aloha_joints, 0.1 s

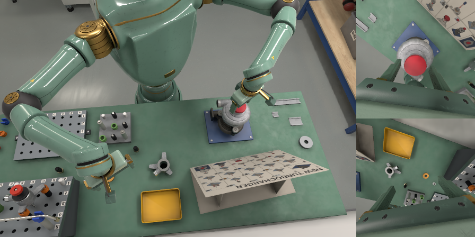R joints 107 69 -90 95 138 -124 70, 462 -421 285, 0 0 -100, 0 -100 0, 110. L joints 104 28 -100 96 128 -101 99, 482 113 212, -1 0 -100, 1 -100 0, 72. Torso joints 356. Base. Camera 683 -344 1014, -33 25 -91, 58 81 1
[1.810, 0.497, -1.737, 1.679, 2.230, -1.760, 1.724, 0.65, 1.870, 1.205, -1.574, 1.661, 2.410, -2.158, 1.219, 1.00, 0.356, 0.000, 0.000, 0.000]

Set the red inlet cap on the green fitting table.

[1.797, 0.497, -1.739, 1.683, 2.209, -1.746, 1.723, 0.65, 1.869, 1.205, -1.574, 1.662, 2.410, -2.158, 1.219, 1.00, 0.356, 0.000, 0.000, 0.000]
